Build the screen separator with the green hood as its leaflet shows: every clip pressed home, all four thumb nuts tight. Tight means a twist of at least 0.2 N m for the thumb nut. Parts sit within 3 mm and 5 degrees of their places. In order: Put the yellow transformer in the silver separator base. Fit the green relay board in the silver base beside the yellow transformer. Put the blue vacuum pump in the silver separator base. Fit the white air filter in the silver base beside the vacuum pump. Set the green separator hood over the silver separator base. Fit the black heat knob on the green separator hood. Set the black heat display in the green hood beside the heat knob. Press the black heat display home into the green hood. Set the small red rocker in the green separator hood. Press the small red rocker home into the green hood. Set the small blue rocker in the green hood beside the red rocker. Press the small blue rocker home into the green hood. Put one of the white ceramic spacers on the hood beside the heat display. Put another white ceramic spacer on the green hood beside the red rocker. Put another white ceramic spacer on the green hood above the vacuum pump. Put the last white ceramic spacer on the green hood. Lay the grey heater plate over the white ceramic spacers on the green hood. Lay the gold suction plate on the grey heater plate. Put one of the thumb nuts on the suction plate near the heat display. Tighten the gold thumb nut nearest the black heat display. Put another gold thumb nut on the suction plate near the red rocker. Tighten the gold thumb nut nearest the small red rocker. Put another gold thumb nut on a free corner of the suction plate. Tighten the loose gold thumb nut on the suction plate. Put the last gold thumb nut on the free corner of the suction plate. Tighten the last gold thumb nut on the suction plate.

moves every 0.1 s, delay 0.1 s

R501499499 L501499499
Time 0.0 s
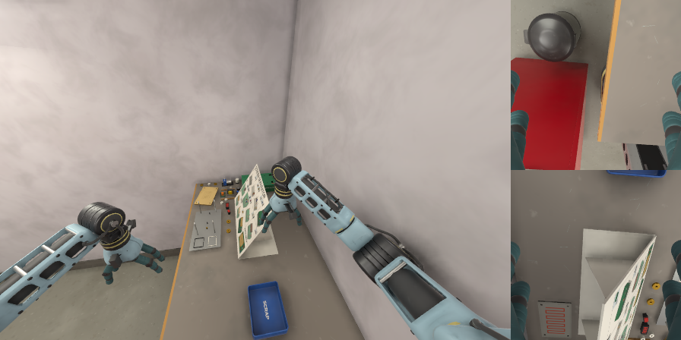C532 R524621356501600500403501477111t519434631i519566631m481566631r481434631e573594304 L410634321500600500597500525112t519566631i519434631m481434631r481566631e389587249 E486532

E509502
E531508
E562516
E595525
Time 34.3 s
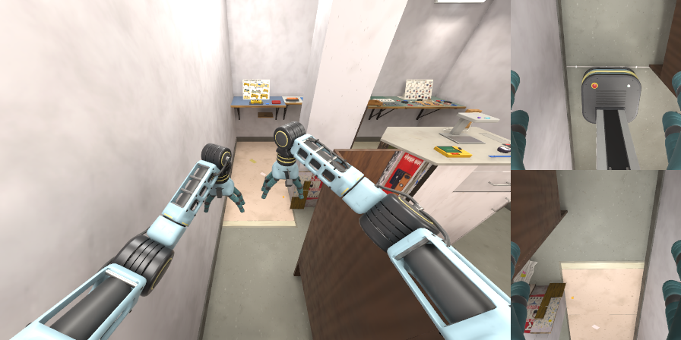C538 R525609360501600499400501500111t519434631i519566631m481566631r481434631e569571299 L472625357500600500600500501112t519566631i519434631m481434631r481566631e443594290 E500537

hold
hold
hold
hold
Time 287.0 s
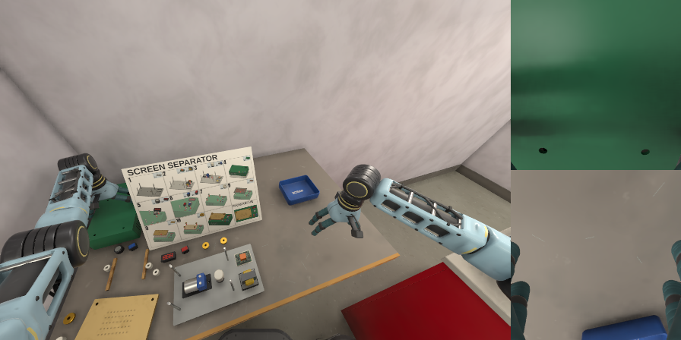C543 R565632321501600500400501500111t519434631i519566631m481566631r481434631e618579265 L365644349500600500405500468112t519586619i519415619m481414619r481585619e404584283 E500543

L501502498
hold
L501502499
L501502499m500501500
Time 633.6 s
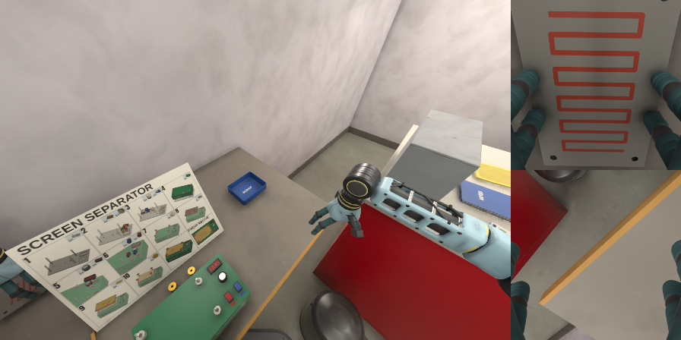C543 R565631322501600500400501500111t519434631i519566631m481566631r481434631e618578266 L330654291500600501573500431085t519550632i519449633m481449633r481549632e388596241 E500543

L502498492
L502498486
L502499480499500499500
L504499478
L510499477
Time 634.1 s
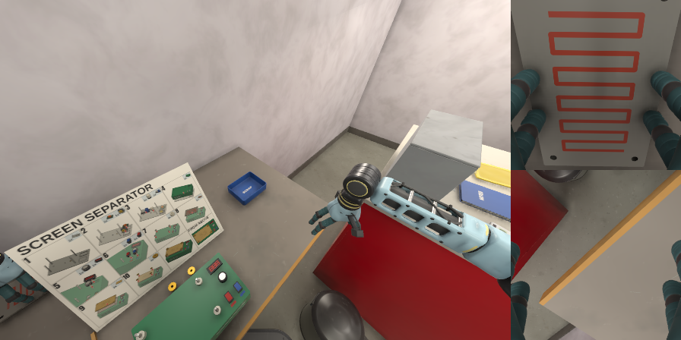C543 R565631322501600500400501500111t519434631i519566631m481566631r481434631e618578266 L330654287501600500573500431085t519550632i519449633m481449633r481549632e389598236 E500543

L518498475
L524498473
L526497472
L527497472
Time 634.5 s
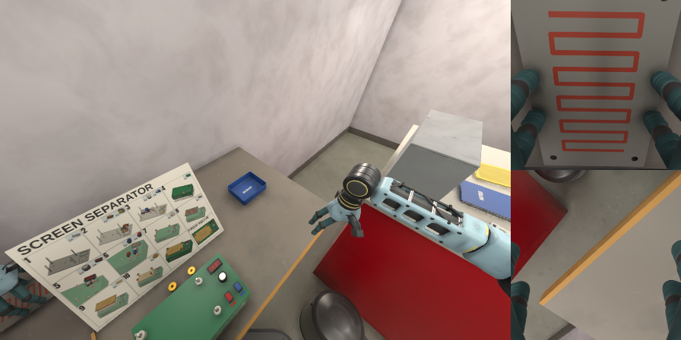C543 R565631322501600500400501500111t519434631i519566631m481566631r481434631e618578266 L335654280501600500573499431085t519550632i519449633m481449633r481549632e392601229 E500543

L526498473
L526498473
L526498472
L526498471
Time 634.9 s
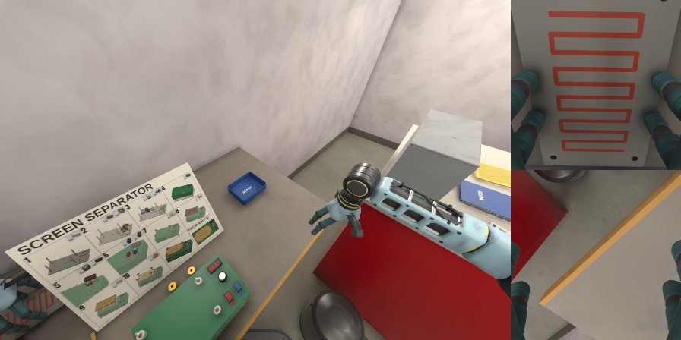C543 R565631322501600500400501500111t519434631i519566631m481566631r481434631e618578266 L344654271501600500573500431085t519550632i519449633m481449633r481549632e400606217 E500543

L527498470
L527499471t500483498i500525495m500523495r500476495
L527499472t500475493i500528489m500527489r500473490
L495500505500500500500t500494499i500510498m500509499r500495500
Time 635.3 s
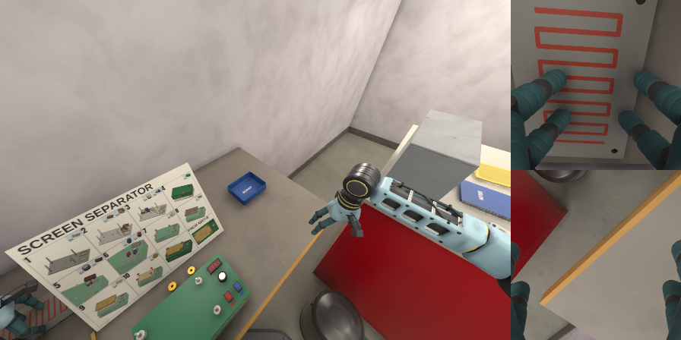C543 R565631322501600500400501500111t519434631i519566631m481566631r481434631e618578266 L352653262500600500573500431038t519531631i519476632m481477631r481521630e408608208 E500543

Lt500497501i500503501m500502501r500500502
Lt500500503i500498504m500497504r500504505
Lt500497501i500501502m500501502r500499502
Lt500495500i500504501m500503501r500497501
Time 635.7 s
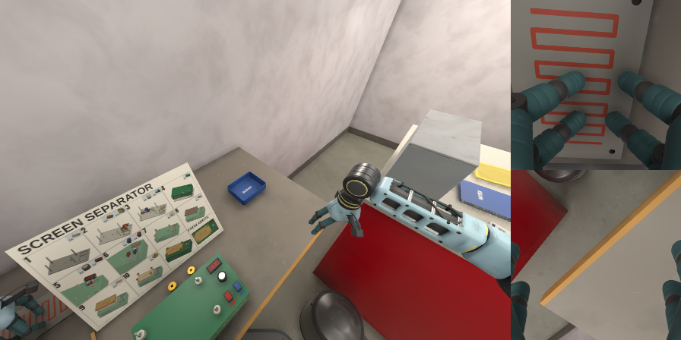C543 R565631322501600500400501500111t519434631i519566631m481566631r481434631e618578266 L350654264501600500573499431021t519522631i519484631m481484631r481516631e405608212 E500543

Lt500495500i500505500m500505500r500495500
Lt500495500i500506500m500506500r500494500
Lt500495500i500506500m500506500r500494500
Lt500495500i500505500m500505500r500494500
